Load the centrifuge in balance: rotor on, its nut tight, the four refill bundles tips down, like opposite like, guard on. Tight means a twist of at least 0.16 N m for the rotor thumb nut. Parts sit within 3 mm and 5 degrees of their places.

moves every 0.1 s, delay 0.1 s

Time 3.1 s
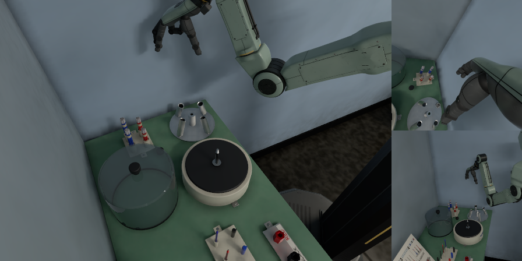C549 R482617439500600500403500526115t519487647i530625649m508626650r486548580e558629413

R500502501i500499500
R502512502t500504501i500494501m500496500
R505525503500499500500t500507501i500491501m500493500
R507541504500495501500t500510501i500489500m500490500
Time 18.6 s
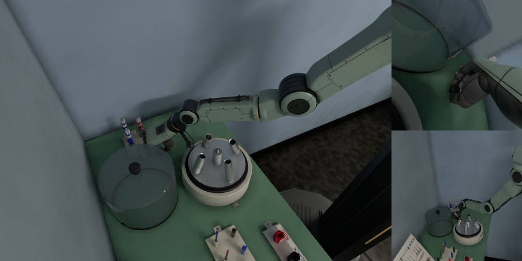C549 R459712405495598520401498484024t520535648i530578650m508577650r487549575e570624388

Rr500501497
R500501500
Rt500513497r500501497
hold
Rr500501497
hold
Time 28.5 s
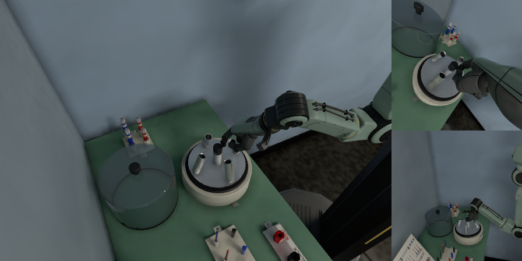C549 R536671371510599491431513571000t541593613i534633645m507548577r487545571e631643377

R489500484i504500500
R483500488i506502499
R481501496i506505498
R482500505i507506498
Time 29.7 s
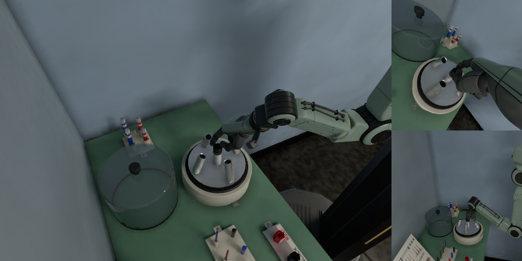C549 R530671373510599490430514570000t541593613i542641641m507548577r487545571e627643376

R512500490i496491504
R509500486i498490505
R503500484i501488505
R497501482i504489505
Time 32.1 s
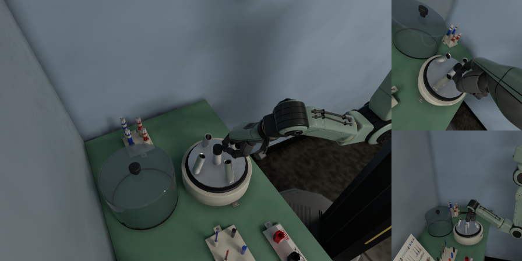C549 R533672365509599491432513572000t541593613i529624648m507548577r487545571e627643376

R486501511i508507498
R493501517i506510497
R500500518i503510497
R505500517i501509497
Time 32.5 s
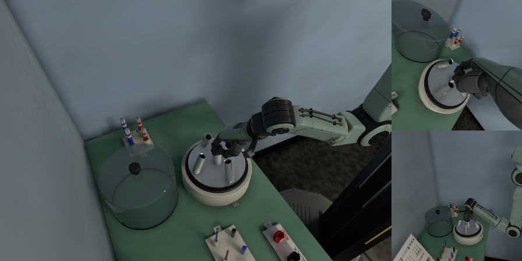C549 R527672368510599491430514570000t541593613i542623648m507548577r487545571e623643375

R510500514i498505498
R514499509i496502499
R517499502i494499501
R517499496i494497502
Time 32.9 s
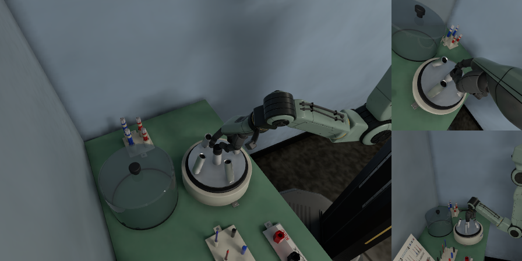C549 R529672373510599490429514570000t541593613i546639641m507548577r487545571e627643376

R514500490i494491505
R510500486i494487506
R503500483i497486506
R497500481
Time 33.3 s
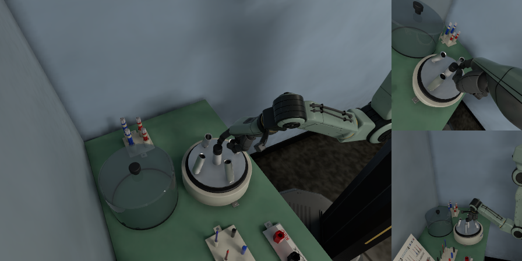C549 R535672371509599491431513572000t541593613i534641641m507548577r487545571e631643377

R490501484i503491503
R484501488i506494502
R482501496i505499500
R483500504i505500500
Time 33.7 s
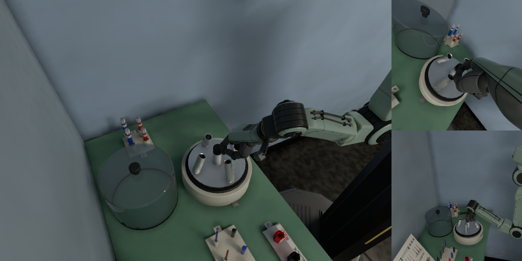C549 R532672365509599491431513571000t541593613i532623648m507548577r487545571e627643376

R487499511i506505499
R493499516i504507498
R499500518i501510497
R504500518i500511497
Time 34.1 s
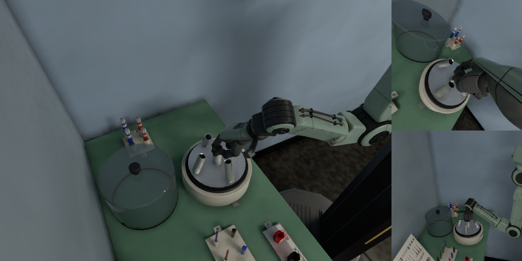C549 R527672367510599490429514569000t541593613i541620648m507548577r487545571e623643375

R511499516i497510497
R517499513i494509498
R522500510i490505499
R525499508i488500501
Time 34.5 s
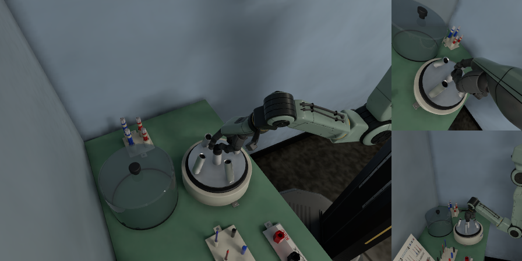C549 R530672373509599491429513569000t541593613i547641640m507548577r487545571e629643376

R519490503i491493504
R507478500i494494503
R500477500i499494503
R499483500
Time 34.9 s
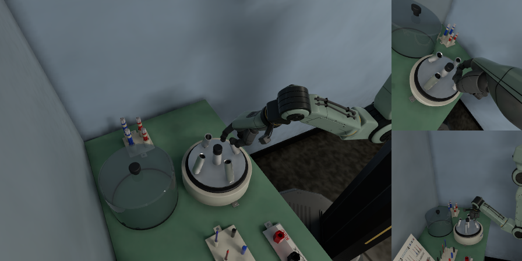C549 R537667374509599491430513570000t541593613i536636644m507548577r487545571e632643377

R499490501
Ri501499500
hold
hold
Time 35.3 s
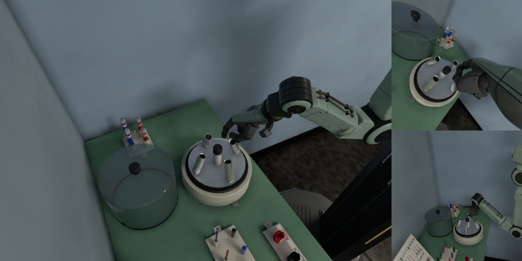C549 R536663375509599491430513570000t541593613i536632645m507548577r487545571e629643376

hold
Rt500494508m500499504
Rt497472526i498498502m500500524r500501501
Rt489428538i495494504m500527560r500502504
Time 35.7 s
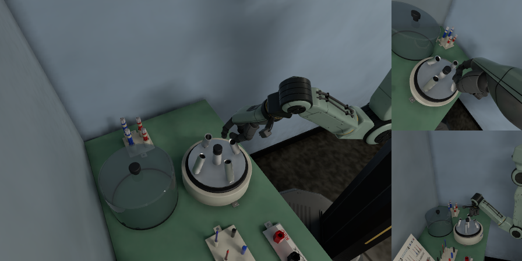C549 R536663375510599491430513570000t541592614i537631645m507548578r487545571e629643376

Rt485413528i494492504m501564566r500502507
Rt484426511i496495502m501575546r500502507
Rt487455497m502555515r500502505
Rt492479496m501525501
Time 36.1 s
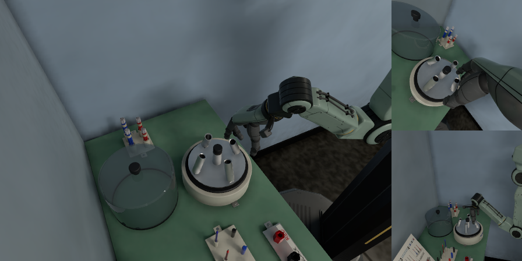C549 R536663375510599491430513570085t528509652i531624649m507601649r487547577e629643376

Rt496490497
Rt499501500i500498501m500499500
R495501501500499500500t499507501i500493501m500494500
R487503502500497500500t500511501i500489501m500491500
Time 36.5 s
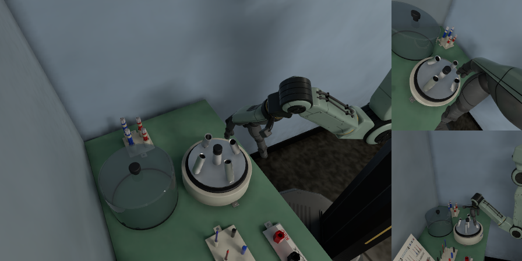C549 R536663375510599491430513570115t520488648i531625649m508625650r487548579e629643376

R482504503500491501500t500512500i500488500m500490500
R481503504500483502500t500511500i500490500m500489500
R481502504500476503500t500510500i500490500m500489500
R482501503500471504500t500510500i500490500m500489500
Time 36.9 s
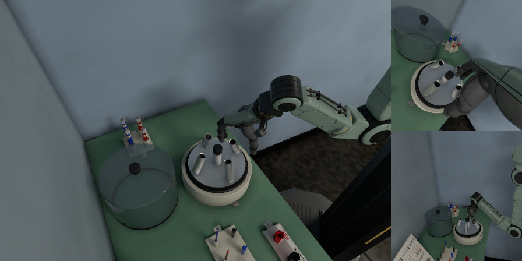C549 R529664376510599492420513559090t520503649i531611650m508613650r487548579e626643376

R483501503499468505500t500511500i500490500m500489500
R485501503499466505500t500511500i500490500m500489500
R487501503500466505500t500510500i500489500m500488500
R489501502500466505500t500509500i500489500m500488500
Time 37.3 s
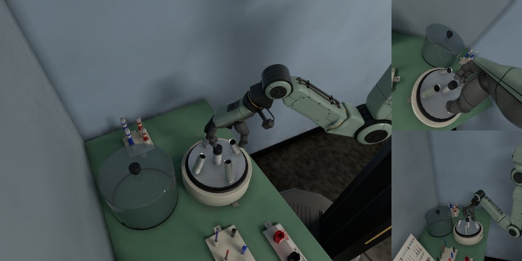C549 R521665378507600496401508509061t520517649i531597650m508597650r487548579e624643377

R490501502500466505500t500507500i500495500m500495500
R491501502499465505500t500502500i500496500m500496500
R493502502499466504500t500502500
R495502502500471504500t500502499i500496499m500496499
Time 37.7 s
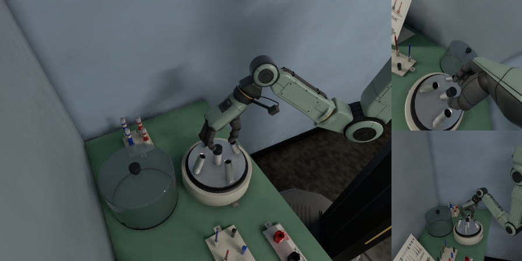C549 R517665379502600499407501463046t520524649i531589650m508589650r487548579e618643378

R497503501500477503500t499500500i500499500m500499500
R498505500499486501500t500501500
R499506500499493500500
hold
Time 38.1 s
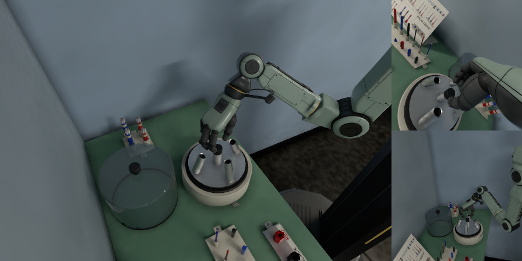C549 R515667379498600498426498433043t519524649i531587650m508587650r487548579e612642381

hold
R500507501i500498500m500499500
R500515501t500504500i500495500m500496500
R500516500t500505500i500494500m500495500
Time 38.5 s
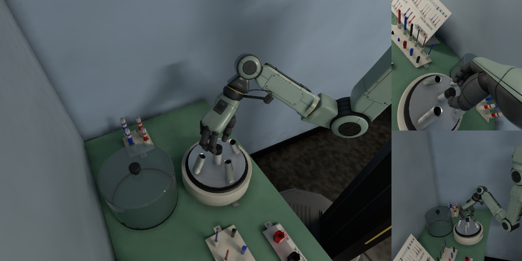C549 R515669379498600498428497431043t520525649i531587650m508587650r487548579e611642381

R500512500t500505500i500494500m500495500
R500506500t500504500i500494500m500495500
Rt500504500i500494500m500495500
R500500500t500504500i500494500m500495500
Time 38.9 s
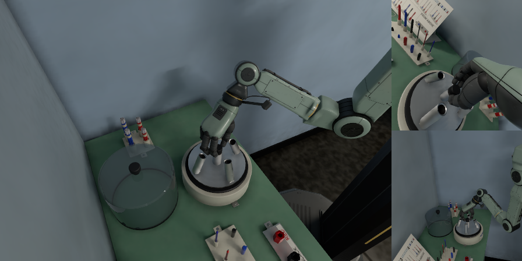C549 R515674379498600498428497431031t520530649i531580650m508581650r487548579e613642381

Rt499500500i500498500m500495500
Rt500499500m500498500
Rt501513497i499492498m500495498r500500499
Rt502525493i498487496m499490496r500500496
Rt502525492m499490495
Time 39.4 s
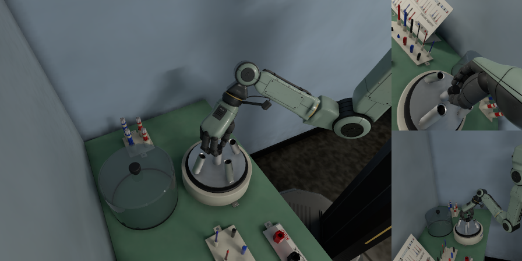C549 R515674379498600498427497431025t520532649i531576650m508576650r487549579e613642381

Rt502524493i498486496m499489496r500500496
Rt502524493r500500497
Rm500489496r500500497
Rt502525492i498486495r500500497
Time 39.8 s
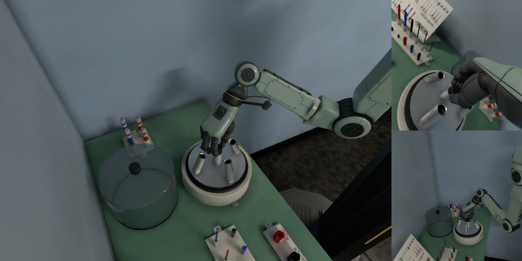C549 R515674379498600498427497431022t520534649i531575651m507575650r487549574e613642381

Rt502526492m500489495r500501497
R500499500i497485495r500501497
Rt503530490i497484495m500487495r500501497
Rt503533488i497483494m500486494
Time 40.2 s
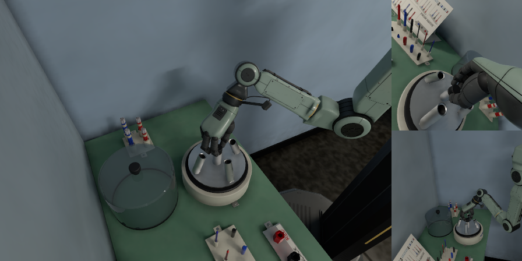C549 R515674379498600498427497431022t520534649i531575650m508575649r487550570e613642381

Rr500501498
Rr499502499
R500498500501507500500
R500498500501520500500
R500499500500529501500
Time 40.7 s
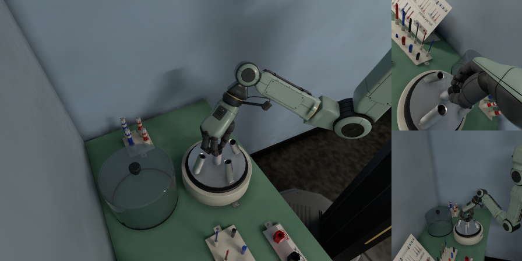C549 R515674379498600499424498435022t520534649i532574650m509575650r486551568e614642380

R500499501500531501500
R500498501500524501500t509533488i496484494m498484493r500500499
R499498501500512501500
R499499502t513532488m498482492
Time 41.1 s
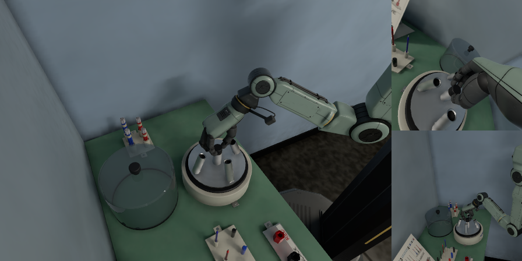C549 R515674379497600499405497470021t513535648i532573650m509577650r486552568e624643377

hold
hold
R499499502501510499500t513533488
R500498502501520499500
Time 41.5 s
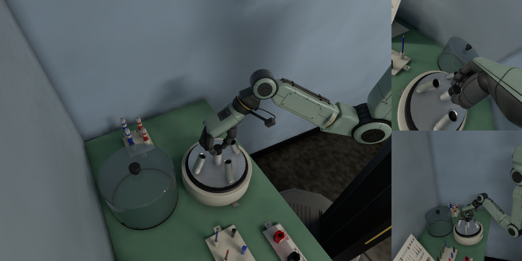C549 R515674379497600499404497473021t514534648i532573650m509577650r486552567e625643377

R500499502500524500500
R500499502500523501500t515533488
R500498502501514501500t518533488
R500498503501505500500
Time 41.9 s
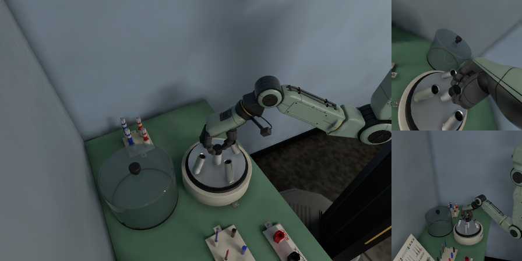C549 R515674379497600500400497504021t511535648i532572650m509577650r486552567e629643376

Rt520533488
hold
Rt516526492i496488496m498486494
R500499502500499500500t505509499i499496499m499495499
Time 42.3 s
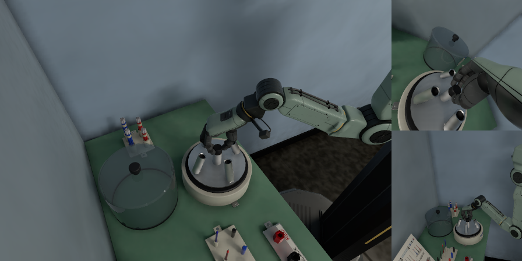C549 R515674379497600500400497507021t512535648i532573650m509577650r486552567e629643376

R500499502500497500500t499500500i500500499m500501500
R500499503500498499500t499500500i500501500
R500499502500499499500t500500499
Rt500500499i499500500m500501500
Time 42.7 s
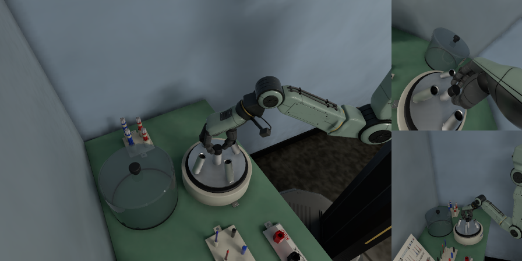C549 R515674379497600500400497504025t512533648i533575650m509578650r486552567e629643376

Rt500498500i500502500m500503500
Rt503494500i499508499m500506500r500499504
Rt506492501i500512499m500508500r500499506
Rt506495501i498510500m500505500r500499506
Rt505499501i499504501r500499507
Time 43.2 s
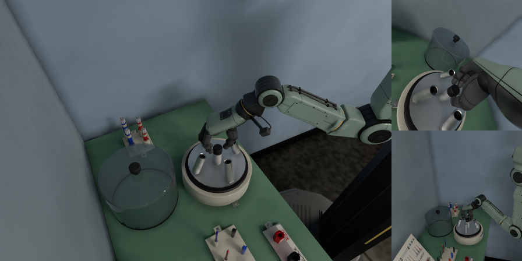C549 R515674380497600500400497503036t514528648i532582650m509584650r486551570e628643376

R501501499r501499506
R501502499i500498500r501498505
hold
Rr500499502
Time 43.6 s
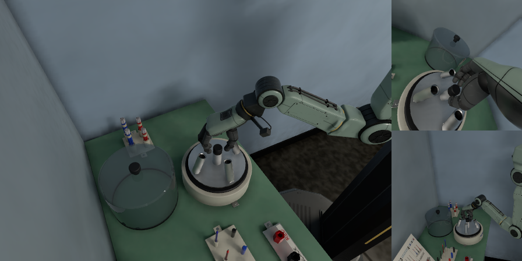C549 R515674379497600500400497503041t519526649i531586650m509586650r487549578e629643376

hold
hold
R498489501t501503500i500499500m499498500
R493479503500501500500t501509498i499496499m499496498r500500498
R475482512501504501500t501503500i500499500m500498500r500501500
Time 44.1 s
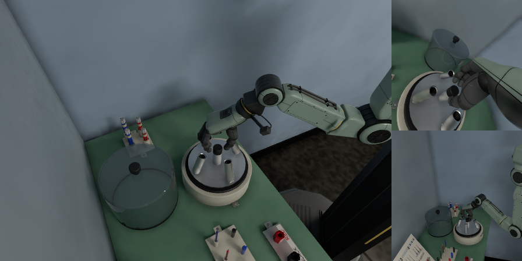C549 R514671380497600500400497504038t519528649i531585650m508585650r487548580e628643376

R456490521501507502500t500499500i500499500r500500501
R446497525500508502500t500497501r500500501
R445502525500508502500
R445504526501507502500
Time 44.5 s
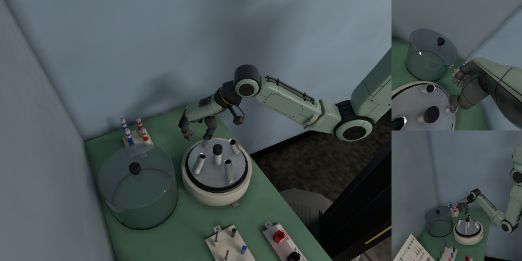C549 R495668389495600501401495514035t520529649i531583650m508584650r487548580e611642378

R445505526501507502500
R445507526501507503500
R446509526501507503500
R450510524501507503500
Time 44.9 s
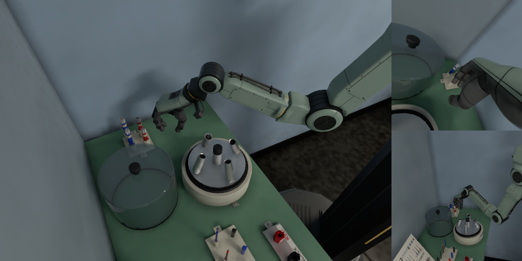C549 R471671401494600502403494524035t520529649i531583650m508584650r487548580e590636383

R454510521501507503500
R459511519501506503500
R463511517501505503500
R472512513501504503500
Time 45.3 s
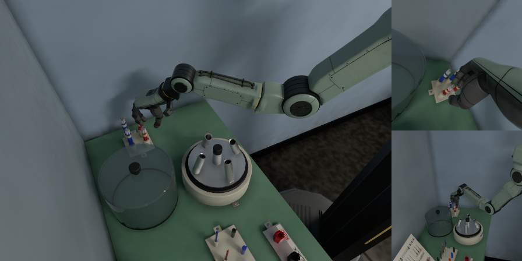C549 R451675411492600503406491533035t520529649i531583650m508584650r487548580e572626387

R483512508
R493508504
R499503501
hold
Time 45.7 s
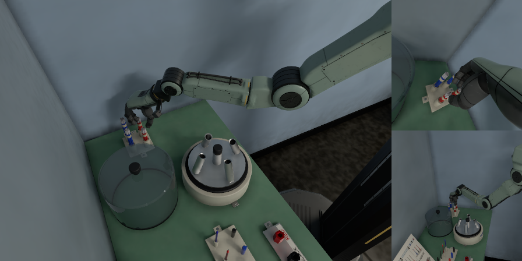C549 R444679414490599504407490536035t520529649i531583650m508584650r487548580e564620389

hold
R500502499t500502500m500499500
R500509500t500505500i500496500m500495500
R500516500t500506500i500495500m500494500
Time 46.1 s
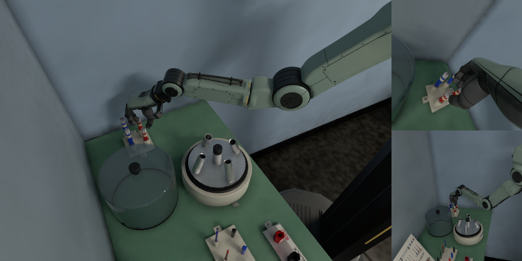C549 R444680414490599504407489536034t520530649i531583650m508583650r487548580e564620389

R500520500500501500500t500506500i500495500m500494500
R500520500t500505500i500495500m500494500
R500516500500500500500t500505500i500495500m500494500
R500511500t500505500i500495500m500494500
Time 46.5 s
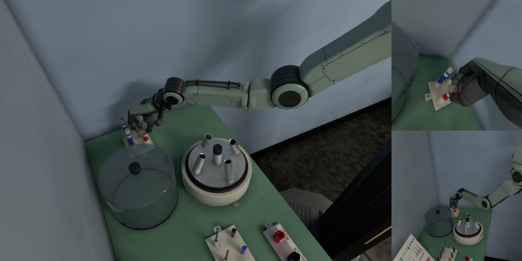C549 R444689414490599504407490536020t520537649i531577650m508575650r487548580e563619389

R500506500t499505500i500495500m500494500
Rt499505500i500495500m500494500
Rt500501499i500495500m500499499
Rt500500499i500494500
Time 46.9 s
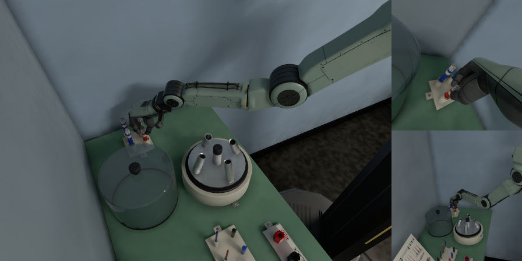C549 R444691414490599504407489536011t519541650i531571650m509570651r487548580e562618389

Rt501509498i499497499m499495498r500500499
Rt501516496i499496498m499492498r500500496
Rt501514496i499498498m500494498
Rt501514496i499495498m500494498r500500496
